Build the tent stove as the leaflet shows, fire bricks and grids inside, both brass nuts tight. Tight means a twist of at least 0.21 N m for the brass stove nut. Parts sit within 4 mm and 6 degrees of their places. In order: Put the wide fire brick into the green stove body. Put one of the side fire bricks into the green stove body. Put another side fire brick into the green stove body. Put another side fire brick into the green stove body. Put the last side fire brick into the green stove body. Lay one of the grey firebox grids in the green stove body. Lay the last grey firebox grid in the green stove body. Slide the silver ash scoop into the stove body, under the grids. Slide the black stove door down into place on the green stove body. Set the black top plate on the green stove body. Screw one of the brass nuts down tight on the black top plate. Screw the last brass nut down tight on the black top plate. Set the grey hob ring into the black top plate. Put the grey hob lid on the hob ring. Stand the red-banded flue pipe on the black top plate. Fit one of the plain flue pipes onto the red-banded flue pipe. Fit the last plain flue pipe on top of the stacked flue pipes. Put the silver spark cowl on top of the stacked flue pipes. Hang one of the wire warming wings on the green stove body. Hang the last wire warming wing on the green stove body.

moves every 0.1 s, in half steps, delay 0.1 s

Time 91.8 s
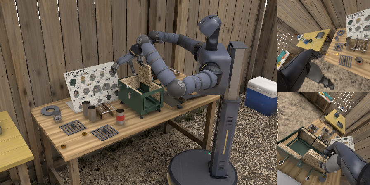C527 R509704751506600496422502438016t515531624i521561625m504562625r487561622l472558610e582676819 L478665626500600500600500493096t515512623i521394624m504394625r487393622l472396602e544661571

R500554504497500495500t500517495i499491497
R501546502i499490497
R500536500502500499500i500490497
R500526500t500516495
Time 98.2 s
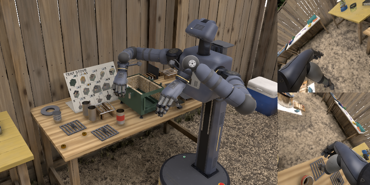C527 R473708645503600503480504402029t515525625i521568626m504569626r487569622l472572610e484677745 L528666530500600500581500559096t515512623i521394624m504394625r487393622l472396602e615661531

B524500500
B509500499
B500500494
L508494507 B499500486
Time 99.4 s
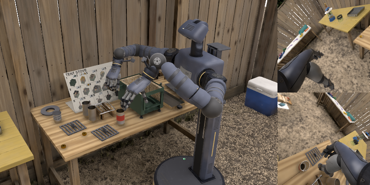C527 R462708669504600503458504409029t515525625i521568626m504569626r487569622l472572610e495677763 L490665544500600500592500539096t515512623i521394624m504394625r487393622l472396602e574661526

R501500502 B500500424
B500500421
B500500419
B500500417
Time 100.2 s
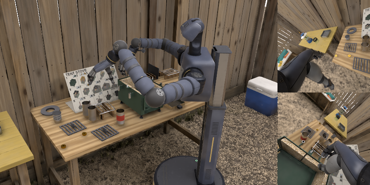C527 R480708729504600500421504438029t515525625i521568626m504569626r487569622l472572610e553677797 L447665605500600500600500493096t515512623i521394624m504394625r487393622l472396602e514661550

B500500427
B500500432
B500500438
B500500444
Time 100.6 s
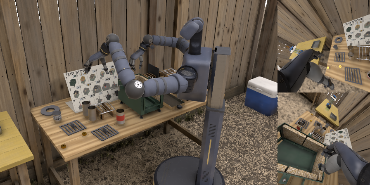C527 R497708752504600499410504457029t515525625i521568626m504569626r487569622l472572610e584677803 L438665639500600500596500471096t515512623i521394624m504394625r487393622l472396602e491661570

L501500497 B500500450
R499498498 B500500458
B500500466
B500500475
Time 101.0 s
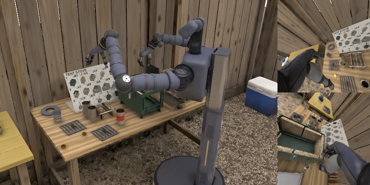C527 R512708766504600499404504472029t515525625i521568626m504569626r487569622l472572610e605677803 L437665663500600500590500457096t515512623i521394624m504394625r487393622l472396602e478661587

R499500498 L500500496 B500500484
R496500497 B500500493
hold
R499500498 L499500498
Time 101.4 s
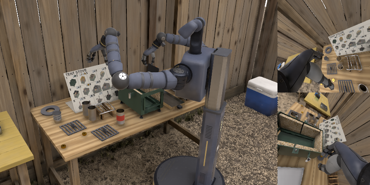C527 R518708770504600499403504477029t515525625i521568626m504569626r487569622l472572610e612677802 L437665671500600500588500452096t515512623i521394624m504394625r487393622l472396602e474661593

hold
hold
L510512493500508500500t500498501i500502501m500502500r500503500l500502501
L518528487500516500500t500490501i500510501m500511500r500511500l500508504
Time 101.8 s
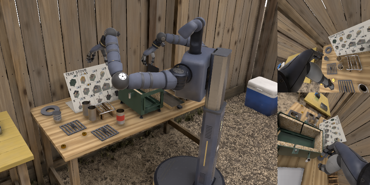C527 R518708770504600499403504477029t515525625i521568626m504569626r487569622l472572610e612677802 L437665671500600500588500452096t515512623i521394624m504394625r487393622l472396602e474661593

L527544478500526500500t500489501i500511501m500512500r500512500l500508504
L534554473500532500500t500487500i500512500m500512500r500512500
L537562471500536500500t500488500i500511500m500512500r500512500l501506503
L538564473502536499500t500487500i500512500m500512500r500512500l501513503
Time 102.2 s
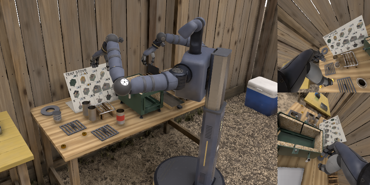C527 R518708770504600499403504477029t515525625i521568626m504569626r487569622l472572610e612677802 L442674666500600500578500437078t515500624i521407625m504406625r488406622l472404606e478667584

L535564475501536497500t500486500i500512500m500512500r500512500l500518502
L531564476499538498500t500488500i500511500m500512500r500512500l500514501
L526564476500538500500t500490500i500512500m500512500r500512500l500511500
L525564477500536500500t500491500i500505500m500507500r500505500l500505500
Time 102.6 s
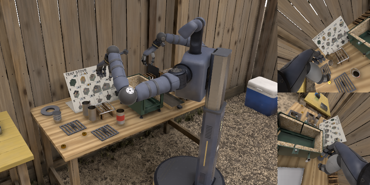C527 R518708770504600499403504477029t515525625i521568626m504569626r487569622l472572610e612677802 L450688661500600500558500418047t515484624i521422626m504422625r488422622l472422609e485673572

L521564479500536500500t500498500i500506500m500505500r500505500l500504500
L517564481500538500500t500497500m500503500r500503500l500503500
L516564482500538500500m500501500r500503500l500502500
L512564483500536500500t501489498i500506499m500503499
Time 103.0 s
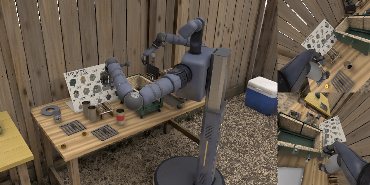C527 R518708770504600499403504477029t515525625i521568626m504569626r487569622l472572610e612677802 L455702656500600500533500405032t515477624i521430626m504430625r488430622l472428609e492676564

L508564483499536498500t500498500i500502500m500501500
L504564485499538498500i500499500
L500564487500538500500
L498564486500538500500e497512504
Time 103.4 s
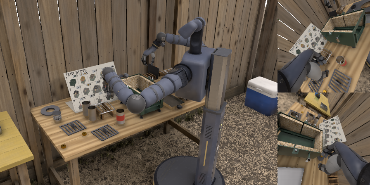C527 R518708770504600499403504477029t515525625i521568626m504569626r487569622l472572610e612677802 L457716653500600499505499400025t515473624i521433625m504432625r488431622l472429609e495678562

L493564486500538500500e490512511
L490564487500538500500
L487564486500538500500
L482564486500538500500
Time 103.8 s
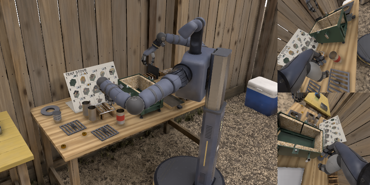C527 R518708770504600499403504477029t515525625i521568626m504569626r487569622l472572610e612677802 L455730650500600500477500403027t515474624i521432625m504431625r488431622l472429609e493681564

L478564486500536500500
L476564487500536500500
L472564487501538502500
L470564488501538502500
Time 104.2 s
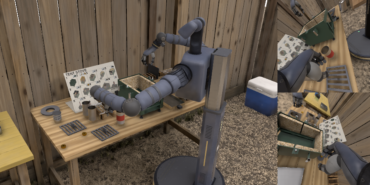C527 R518708770504600499403504477029t515525625i521568626m504569626r487569622l472572610e612677802 L451744647501600500452500413027t515474624i521432625m504431625r488431622l472429609e489688570

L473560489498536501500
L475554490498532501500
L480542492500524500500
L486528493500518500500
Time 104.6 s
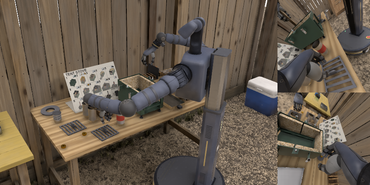C527 R518708770504600499403504477029t515525625i521568626m504569626r487569622l472572610e612677802 L445757644501600500430500428027t515474624i521432625m504431625r488431622l472429609e484695581

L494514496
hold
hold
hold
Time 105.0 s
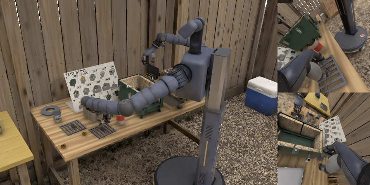C527 R518708770504600499403504477029t515525625i521568626m504569626r487569622l472572610e612677802 L443761643501600500425501434027t515474624i521432625m504431625r488431622l472429609e482697584

L491500513
L479500526501502502500e485496529
L477500531e485496534
L482498526
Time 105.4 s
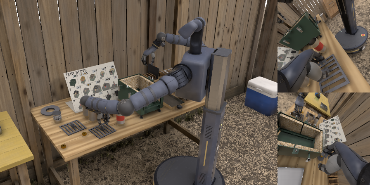C527 R518708770504600499403504477029t515525625i521568626m504569626r487569622l472572610e612677802 L441761646500600500424500435027t515474624i521432625m504431625r488431622l472429609e481697587

L492498515
L497500504
hold
L500500500
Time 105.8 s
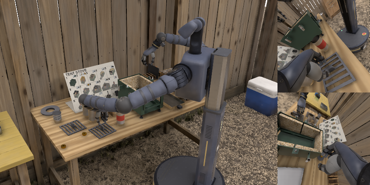C527 R518708770504600499403504477029t515525625i521568626m504569626r487569622l472572610e612677802 L439761650500600500424500435027t515474624i521432625m504431625r488431622l472429609e479697592

L500502500
L500522500
L500542500498498501500
L500548500
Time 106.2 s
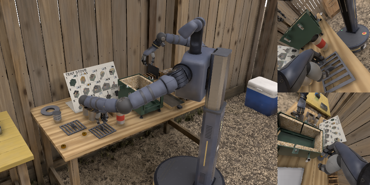C527 R518708770504600499403504477029t515525625i521568626m504569626r487569622l472572610e612677802 L439764650500600500424500435027t515474624i521432625m504431625r488431622l472429609e479698592

L500540500
L500522500
hold
hold
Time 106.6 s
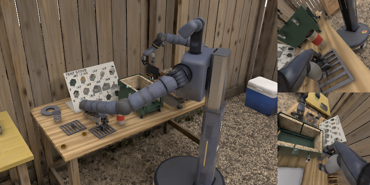C527 R518708770504600499403504477029t515525625i521568626m504569626r487569622l472572610e612677802 L438771649500600499425499434027t515474624i521432625m504431625r488431622l472429609e479701595

hold
L500500500t500496500i500504500m500504500r500504500l500504500
Lt500495500i500505500m500505500r500505500l500505500
Lt500495500i500505500m500505500r500505500l500505500
Lt500496500i500505500m500505500r500505500l500505500
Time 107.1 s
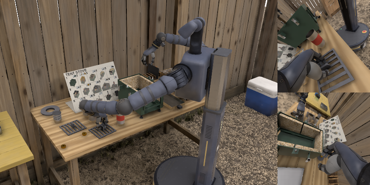C527 R518708770504600499403504477029t515525625i521568626m504569626r487569622l472572610e612677802 L438771649500600499425499434020t515470624i521435625m504435625r488435622l472433609e479701595

Lt500496500i500505500m500505500r500505500l500505500
Lt500496500i500506500m500505500r500505500l500506500
Lt500496500i500506500m500505500r500505500l500506500
Lt500495500i500506500m500505500r500505500l500506500
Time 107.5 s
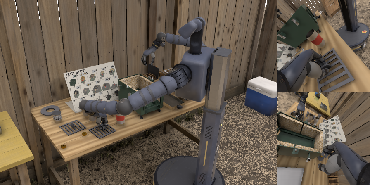C527 R518708770504600499403504477029t515525625i521568626m504569626r487569622l472572610e612677802 L438771649500600499425499434009t516466624i521442626m504441626r488441622l472440609e479701595

Lt499495500i500501500m500506500r500505500l500506500
Lt500499499i500503499m500501499r500507500l500506500
Lt501486494i499510496m500504497
Lt503473487i499517493m500508495
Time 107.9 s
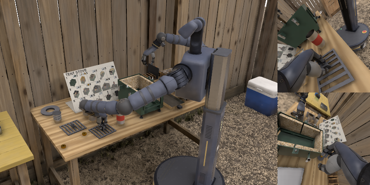C527 R518708770504600499403504477029t515525625i521568626m504569626r487569622l472572610e612677802 L439771650500600499425499434005t515464625i521444626m504443626r488448622l472447610e479701595

L500496500t505464481i498521490m501511494
L500478500t505466482
L501456502i497521490
L506426508m500512494
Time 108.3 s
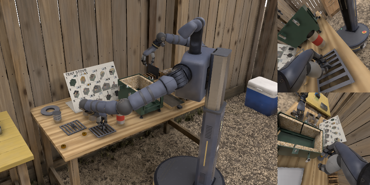C527 R517708770504600499403504477029t515525625i521568626m504569626r487569622l472572610e612677802 L438769649500600499425499434002t516461623i525445626m505443626r488450622l472448609e479701594

L512404516t504468483
L515390522e491456482
L518390529
L525398539502502499500
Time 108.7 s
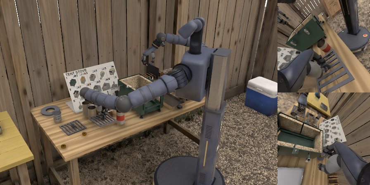C527 R518708770504600499403504477029t515525625i521568626m504569626r487569622l472572610e612677802 L441749653499600499425499434002t515460623i520444626m504444625r488450622l472448609e479694590

L533406551
L541416563499502498500i499523489
L548426573
L553434579e483480535
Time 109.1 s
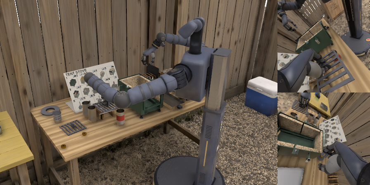C527 R518708770504600499403504477029t515525625i521568626m504569626r487569622l472572610e612677802 L448730665500600500424500435002t516460623i522444626m504443626r488450622l472448609e476688591

L553436579502502499500
L551436580
L551438580
L554442581500502500500
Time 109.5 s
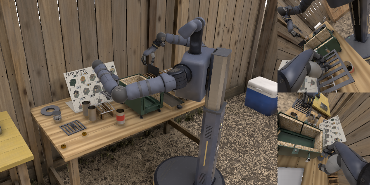C527 R518708770504600499403504477029t515525625i521568626m504569626r487569622l472572610e612677802 L459717682500600500423500436002t516461623i523444626m504443626r488450622l472448609e473685600

L555448583e486478564
L559466587e490484567
L561486591502502499500e494494571
L562500593e498500576
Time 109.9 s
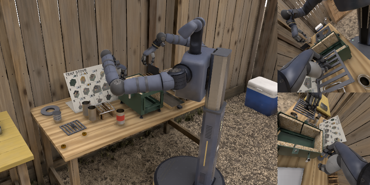C527 R518708770504600499403504477029t515525625i521568626m504569626r487569622l472572610e612677802 L471708701500600500422500437002t516461623i523444626m504443626r488450622l472448609e470681614

L560504593502502499500e503502581
L562506593e506498579
L561508591500502500500
L558510585
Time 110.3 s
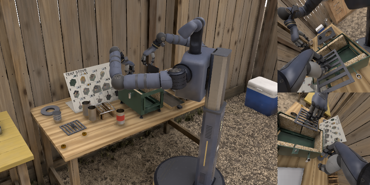C527 R518708770504600499403504477029t515525625i521568626m504569626r487569622l472572610e612677802 L484710721501600500421501438002t516461623i523444626m504443626r488450622l472448609e470681631

L552516577
L538518557503502501500
L524516537
L512508516t505469484m500513493
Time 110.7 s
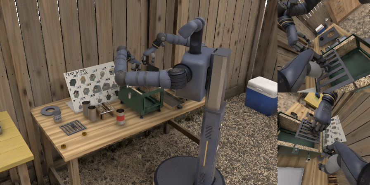C527 R518708770504600499403504477029t515525625i521568626m504569626r487569622l472572610e612677802 L494714736501600500420501439002t516460623i523444626m504443626r488450622l472448609e474682647

hold
hold
hold
hold
hold
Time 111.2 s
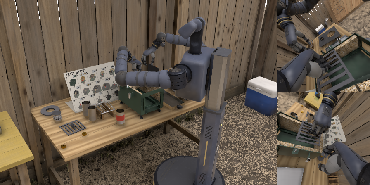C527 R518708770504600499403504477029t515525625i521568626m504569626r487569622l472572610e612677802 L494715738501600501421501439002t516461623i523444626m503444625r488450622l472448609e474683649

L499506498501502497500i496524488
L499518498501506497500
L499536498
L500548500e503520496
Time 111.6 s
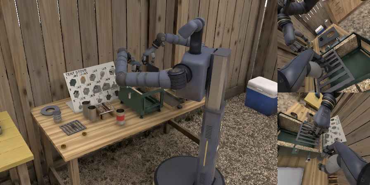C527 R518708770504600499403504477029t515525625i521568626m504569626r487569622l472572610e612677802 L494718738502600501419502441001t516461623i522444626m503444625r488450622l472448609e475685649

L499560498e504526494
L497568499e506532499
L498572501e509536500
L496570502e510534502
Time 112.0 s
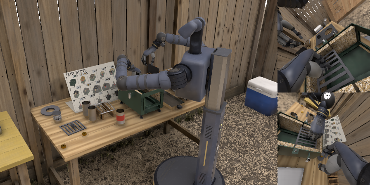C527 R518708770504600499403504477029t515525625i521568626m504569626r487569622l472572610e612677802 L494732738502600501419502441001t516461623i522444626m503444625r488450622l472448609e476691648

L496558502e510528502
L500544500e507520501
L500536500e506516499
L502532499e505516502
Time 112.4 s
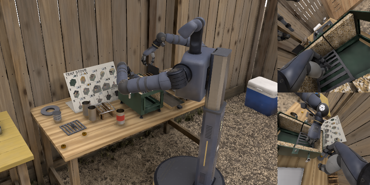C527 R518708770504600499403504477029t515525625i521568626m504569626r487569622l472572610e612677802 L493745738502600501419502441001t516461623i522444626m503444625r488450622l472448609e478697648

L504520503e504510505
L506510504e504506505
L504508503505500496500t504469485m502513493e503508501
L498508501506500490500
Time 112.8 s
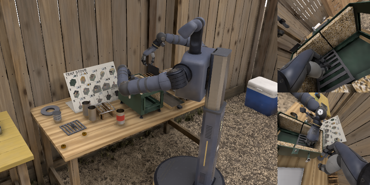C527 R518708770504600499403504477029t515525625i521568626m504569626r487569622l472572610e612677802 L494750739502600501419503441001t516461623i522444626m503444625r488450622l472448609e479700649

L493508499506500490500
L494506501506500493500
L497502499505500496500
L500498500
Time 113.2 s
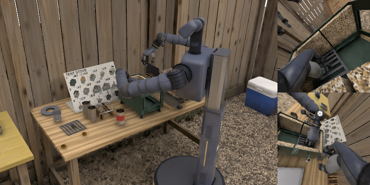C527 R517708770504600499403504477029t515525625i521568626m504569626r487569622l472572610e612677802 L493752739509599506419510442002t516461624i522444626m503444625r488450622l472448609e480703648

hold
hold
R500476500 L500498500t502476489i498519491m502510495
R500452500 Lt501491497i499507497m501503498
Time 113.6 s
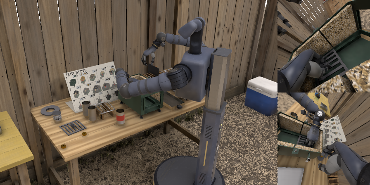C527 R518708770504600499403504477029t515525625i521568626m504569626r487569622l472572610e612677802 L493752739509599506419511442002t516461624i522444626m503444625r488450622l472448609e480704648

R501430497 Lt501501500i502499500m500499500r500499500l500499500
R501422497 L502492499t501502500i505498501m499498500r500497500l500497500
R500430500 L501472497t500503500i502497500m499497500r500496500l500496500
R500450500 L499450498t500503500i501496500m499496500r500495500l500495500
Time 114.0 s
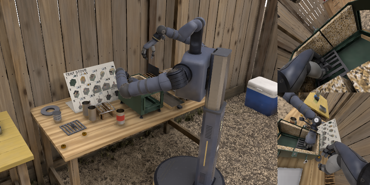C527 R518693770504600499403504477029t515525625i521568626m504569626r487569622l472572610e609674802 L493751739509599506419511442007t516464624i522442626m503442625r488448622l472447609e480703648

R500474500 L500424500t499506500i500493500m500494500r500491500l500491500
R500492500 L500406500i499494500m501495500
L499394498i499497499r500491500l500493500e482446504
L495394494497498499500l500495500e483444497
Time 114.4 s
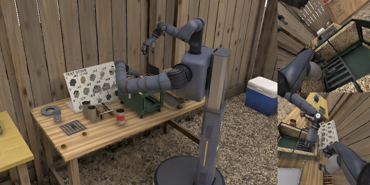C527 R518688770504600499403504477029t515525625i521568626m504569626r487569622l472572610e606672803 L493734739509599507419511442019t515470624i522436626m503436625r488439622l472438609e477697647

L479418470498484501500r500497500e477458465
L458450445498470501500e474478426
L447470430498464501500e476486407
L445480426498462501500
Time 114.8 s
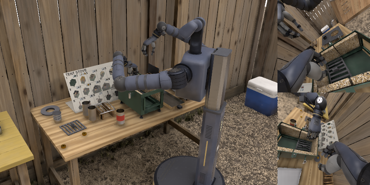C527 R518688770504600498403504477029t515525625i521568626m504569626r487569622l472572610e606672803 L487718731507600506429510430020t515470624i521436625m504435625r488435622l472434609e473688639

L446488428498462501500
L447492430498462501500
L447496430496462502500
L446500428496462502500
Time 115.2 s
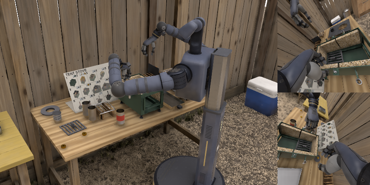C527 R518688770504600498403504477029t515525625i521568626m504569626r487569622l472572610e606672803 L475716716504600507452508413020t515470624i521436625m504435625r488435622l472434609e470687619

L446502428496462502500e509486421
L446502428496462502500e513486421
L447502430498462501500e517486423
L447504430497462499500
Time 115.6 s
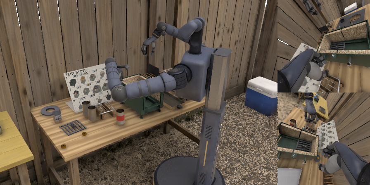C527 R518688770504600499403504477029t515525625i521568626m504569626r487569622l472572610e606672803 L464716700501600505478505403020t515470624i521436625m504435625r488435622l472434609e472684601

L444502429496462500500
L445502431496462500500
L445504431498462501500
L446504428498462501500
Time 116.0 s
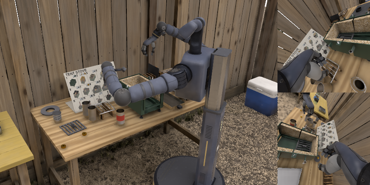C527 R518688770504600499403504477029t515525625i521568626m504569626r487569622l472572610e606672803 L452717685500600503507503400020t515470624i521436625m504435625r488435622l472434609e477682587

L446504428496462500500
L447502430496462500500
L449502434497462499500
L451502439497466499500
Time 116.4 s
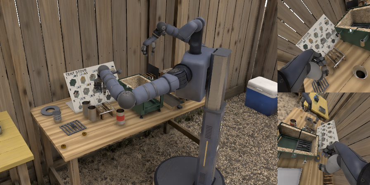C527 R518688770504600499403504477029t515525625i521568626m504569626r487569622l472572610e606672803 L440717669500600501535501406020t515470624i521436625m504435625r488435622l472434609e483680576

L462502452497474499500
L476502467498482501500e510488484
L488502484498490501500
hold
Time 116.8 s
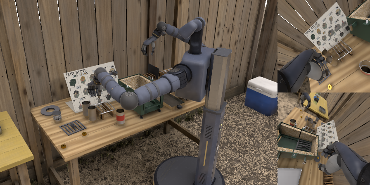C527 R517688770504600499403504477029t515525625i521568626m504569626r487569622l472572610e606672803 L433718659500600500552500414020t515470624i521436625m504435625r488435622l472434609e486679571

hold
hold
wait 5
R500502500 L501502502
R502514499e503510501 L500512500e500514500
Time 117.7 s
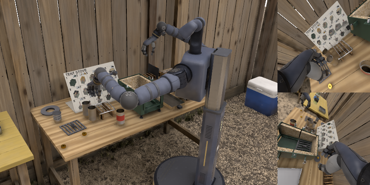C527 R518688770504600499403504477029t515525625i521568626m504569626r487569622l472572610e606672803 L433718659500600500552500415020t515470624i521436625m504435625r488435622l472434609e486678571

R502528499e503526501 L500528500e500530500
R500540500e500540500 L500542500e500542500
R498550501e502546499 L500550500e500546500
R500556500e504550500 L500556500e502548499
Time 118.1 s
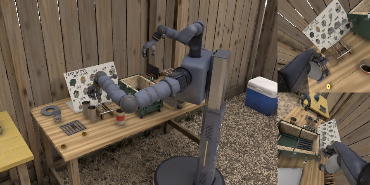C527 R518695770504600499403504477029t515525625i521568626m504569626r487569622l472572610e607677803 L433725660500600500552500415020t515470624i521436625m504435625r488435622l472434609e486684571

R500544500e502540499 L500544500e500538500
R500536500e500534500 L500534500e500536500
R500536500e500538500 L500534500e500538500
R500534500e500536500 L500536500e500538500
